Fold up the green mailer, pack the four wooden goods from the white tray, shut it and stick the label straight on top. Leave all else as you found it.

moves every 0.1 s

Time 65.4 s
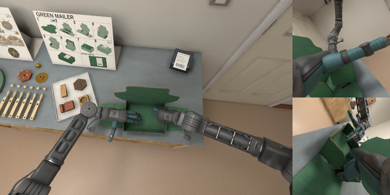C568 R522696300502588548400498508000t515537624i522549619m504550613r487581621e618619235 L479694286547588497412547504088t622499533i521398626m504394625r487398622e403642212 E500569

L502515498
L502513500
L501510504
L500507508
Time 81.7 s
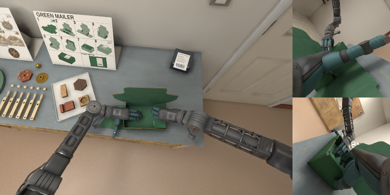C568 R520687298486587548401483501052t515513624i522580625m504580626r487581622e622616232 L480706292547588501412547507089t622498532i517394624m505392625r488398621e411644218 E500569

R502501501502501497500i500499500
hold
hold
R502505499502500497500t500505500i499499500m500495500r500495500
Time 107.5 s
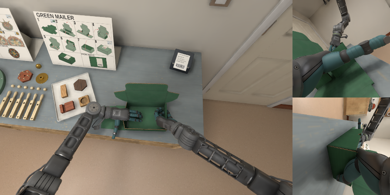C568 R524686307510556582401515502012t513528625i518549620m504563624r488564622e611625216 L479698298548588501413548506089t622498532i524395625m503393626r487399622e410636224 E500569

R506521497500501496500t503506497
R507520497t504510497
Rt504513497
hold
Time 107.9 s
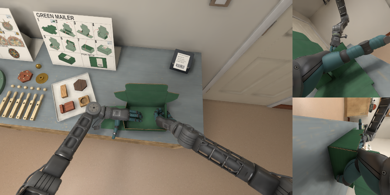C568 R524687307511560580401517501012t514529624i518549620m504563624r488563622e611624219 L479698298548587501413548506089t622498532i524395625m503393626r487399622e410636224 E500569

hold
R503509499t501501500i501493497 Lt490511533i497512501m501512499r501510499
R500500500504502499500t500499500i500499500 L501517491t469515562
R500496499495502502500t500497500i500501500m500502500r500502500 L501504491t440512576i498514501r500510499
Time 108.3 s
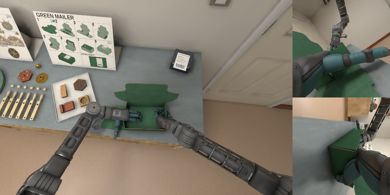C568 R524687307512560579402517501013t515528624i517550621m504563624r488563622e611624219 L480698298549587500413549506095t614506563i522397624m503396625r487404621e410636224 E500569

R501493497484504506500t500496500i500503500m500505500r500505500 L498489492t414499561i499516501m501513501r500513500
R503490496476504508500t500489500i499515502m500511501r500511500 L498474496t405492554i500515501m500514501r500513500
R504491495473504508500t500486500i501526503m500515500r500511500 L497463501i500512500m500512500r500506500
R504493498472503506500t500489500i501523503m500512500r500512500 L490456502503500497500i500505500m500511500r500504500
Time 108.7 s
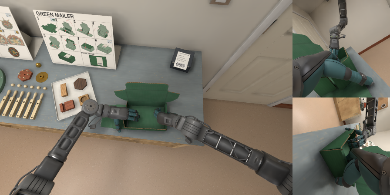C569 R524691298507581558400508501035t515519624i517564623m504573625r488573622e618624225 L478694289544589495410545502078t556507618i521416626m504412625r487418621e405642215 E500569

R500498493471503504500i503515502m500507500 L479458493502500498500t459491506i500504500m500505500
R496501489471502502500i503506501 L467458492501499499500t492490500m500504500
R495502490471502501500m500501501 L459465498500499500500t498489500
R494503491471502500500i501501500 L452479504500500501500t500493500m500501500
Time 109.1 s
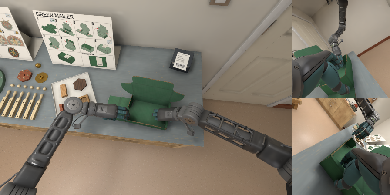C568 R523692293505598520400505502052t515513624i520579625m504580625r488580622e616619236 L466677287545589497411545501060t515494625i521419626m504419625r487419621e393636209 E500569

R493505490473501500500 L449493508t500493500i500506499m500504499
R492508494482500500500 L451509512500500499500t500497500i500501500m500501500
R493512497 L457522514500500497500t500493500i500503500m500502500
R495517499 L470532513500500496500t500498500i500497501m500498501
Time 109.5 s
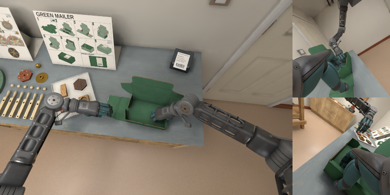C568 R520695289505600494400506501052t515512624i520580625m504580626r488580622e610622242 L446679291546589497411546501051t515488625i521422625m504421625r487419621e389633211 E500569

R497519499t500501501 L482534510500500497500i500498500m500499500
R501516499m500503501 L493530505499500498500
Rt500506501i500502501m499505502 L497523502
R502515499499501498500t500507500i500503501m499506502 L498512500
